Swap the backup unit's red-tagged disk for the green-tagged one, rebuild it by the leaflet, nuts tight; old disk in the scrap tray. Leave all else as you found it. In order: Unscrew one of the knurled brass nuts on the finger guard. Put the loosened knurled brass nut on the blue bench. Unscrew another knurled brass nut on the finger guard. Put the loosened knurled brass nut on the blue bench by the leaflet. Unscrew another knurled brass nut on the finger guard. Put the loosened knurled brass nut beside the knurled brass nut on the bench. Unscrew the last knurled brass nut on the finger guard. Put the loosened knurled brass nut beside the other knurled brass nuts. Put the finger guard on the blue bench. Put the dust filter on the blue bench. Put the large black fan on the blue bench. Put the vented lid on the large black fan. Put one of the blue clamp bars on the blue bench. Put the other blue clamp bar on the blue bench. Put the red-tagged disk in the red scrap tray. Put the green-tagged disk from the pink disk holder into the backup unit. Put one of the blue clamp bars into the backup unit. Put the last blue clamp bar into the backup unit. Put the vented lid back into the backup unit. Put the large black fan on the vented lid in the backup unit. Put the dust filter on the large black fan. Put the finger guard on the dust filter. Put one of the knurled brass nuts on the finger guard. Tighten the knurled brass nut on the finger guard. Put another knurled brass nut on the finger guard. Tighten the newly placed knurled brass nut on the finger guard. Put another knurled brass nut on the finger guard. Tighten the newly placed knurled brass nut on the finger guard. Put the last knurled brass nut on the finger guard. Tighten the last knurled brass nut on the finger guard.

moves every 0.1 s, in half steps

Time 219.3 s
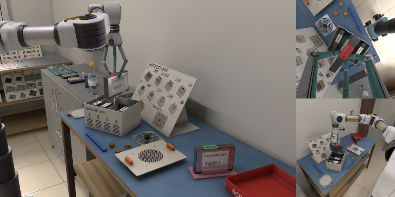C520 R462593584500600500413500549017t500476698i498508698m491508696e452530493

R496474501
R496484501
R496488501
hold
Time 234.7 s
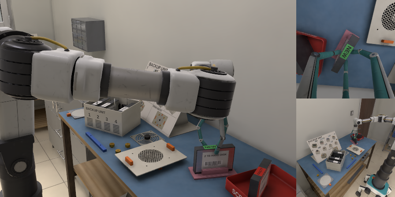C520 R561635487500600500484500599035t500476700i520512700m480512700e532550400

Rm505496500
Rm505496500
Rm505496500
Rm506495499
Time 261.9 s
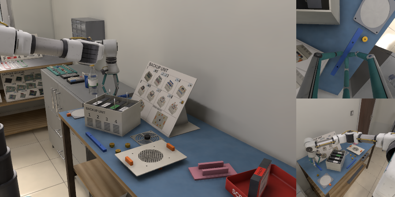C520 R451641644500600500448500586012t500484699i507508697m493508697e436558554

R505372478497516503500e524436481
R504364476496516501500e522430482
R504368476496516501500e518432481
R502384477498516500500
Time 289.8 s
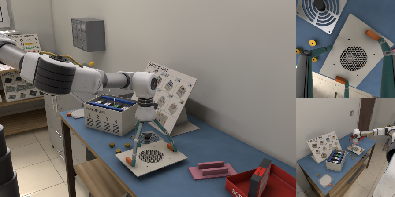C520 R500652509502600497555497416175t500444701i599562692m403561691e434554449

Ri499492501m500492503
Ri503490500m500488504
Ri504486500m501482505
Ri501481503m504478507
Ri498479505m506476507
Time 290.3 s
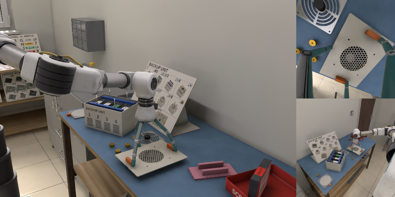C520 R500652509501600497555497416175t500443701i599561690m402562692e434554449

Ri496477507
hold
R497494503
R496490501
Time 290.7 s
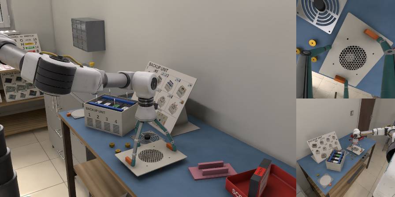C520 R500652509501600497555497416175t500440701i598557692m403559693e435554450

R496482501
R498472500
R498464500
R498462500
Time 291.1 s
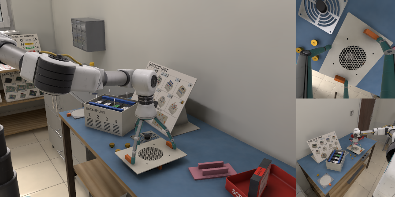C520 R500649510502600497555497416175t500440701i598556692m403558693e434554449

R496464501
R496470501
R496478501
hold
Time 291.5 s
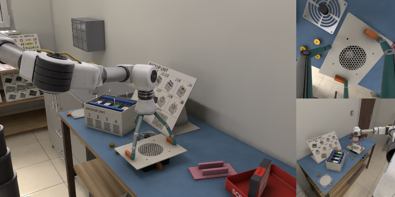C520 R500645510502600497555497416175t500440701i598556692m403558693e434552448

R498492500
hold
hold
R492480508500494498500
R484464519500484498500
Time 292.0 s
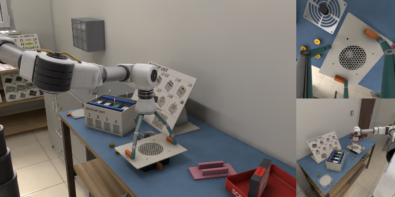C520 R500644510501600497555497417175t500440701i598556692m403558693e434552448

R477444531500474500500
R469430541500466500500
R462412553500458502500e508476506
R455396565500448500500
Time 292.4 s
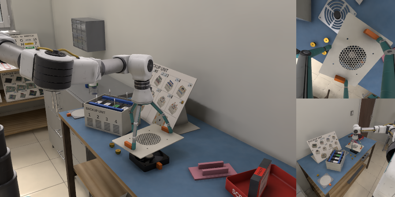C520 R496635516502600498569497427175t500440701i598556692m403558693e434550448

R447388576500438500500
R441388585500430500500
R437398591500424502500
R434410596499420502500
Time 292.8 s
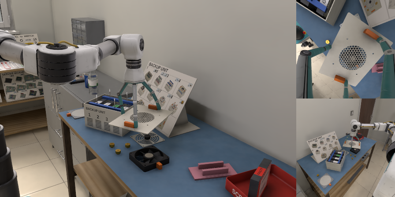C520 R487618529503600499590497457175t500440701i598556692m403558693e437546451

R431428600499418502500
R429444603500416500500e530492552
R427464608500410500500e532492560
R422480615500404500500
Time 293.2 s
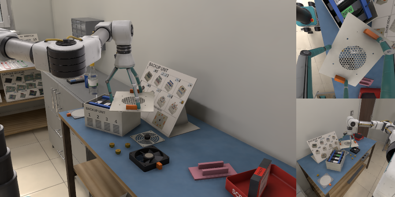C520 R478609543502600500600498497175t500440701i598556692m403558693e442544460

R417490620500400500500
R416496623500398500500
R419500618502402500500
R425504608501410498500
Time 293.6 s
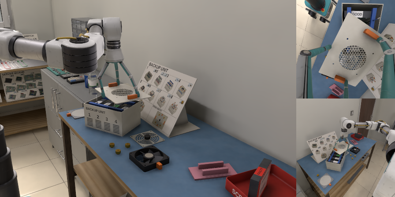C520 R464607565502600501582498557175t500440701i598556692m403558693e448546475

R437510591501424498500
R449514573501440498500e512508553
R463518549502460500500
R476518529502476500500
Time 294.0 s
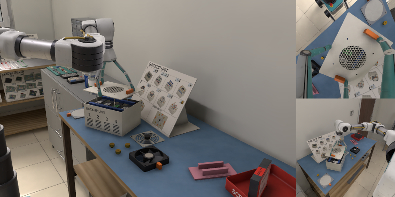C520 R455610578502600502555497584175t500440701i598556692m403558693e451547486

R487516514502488500500
R495512505
hold
hold
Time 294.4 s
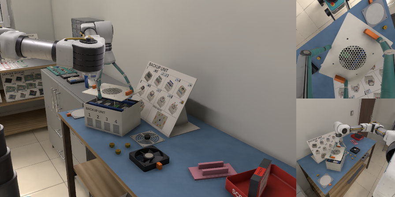C520 R454613580502600503550497586175t500440701i598556692m403558693e451548487

hold
hold
R496496501
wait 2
R496498501
R496502499
R496506499
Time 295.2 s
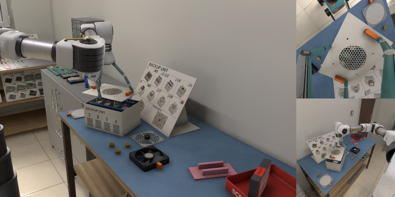C520 R454614580502600503550497586175t500440701i598556692m403558693e451549487

R496506499
R496504501
R496504501
R496506501
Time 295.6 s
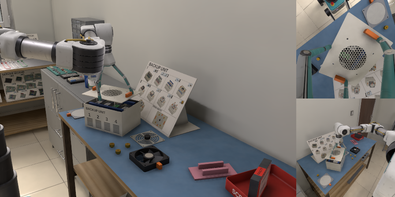C520 R454615580502600503550497586175t500440701i598556692m403558693e450550487

R498508500
R498508500
R498510500
R496510501
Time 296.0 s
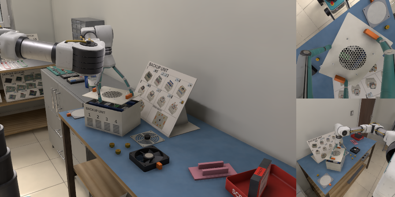C520 R454617580502600503550497586175t500440701i598556692m403558693e450551486

R496512501
R496512501
R496512501
R498510500
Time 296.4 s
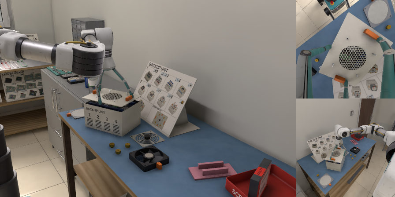C520 R454620580502600503550497586175t500440701i598556692m403558693e450552486

R498510500
R498510500
R496510501
R496510501
